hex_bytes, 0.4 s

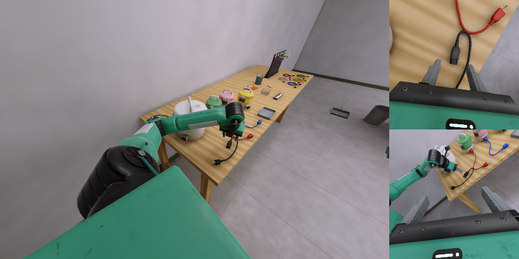R 452 231 186, -57 43 70, 82 40 41, 110. L 193 493 509, 15 94 31, 89 1 -45, 54. Camera 1388, 0 65 76, 100 0 0

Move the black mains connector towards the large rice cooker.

80080080080080080000081B80F9297F77FD819904
